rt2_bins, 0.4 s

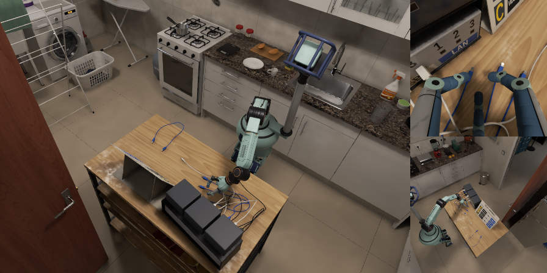R 649 109 83, 36 -51 -78, -93 -29 -23, 41, tips 0 -28 147, 24 14 147, -25 15 147. Base. Camera 1481 641 1574, -56 -41 -72, -64 77 6

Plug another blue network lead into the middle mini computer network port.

0 147 126 86 126 131 119 215 128 132 127 125 126 126 133 125 126 128 128 128
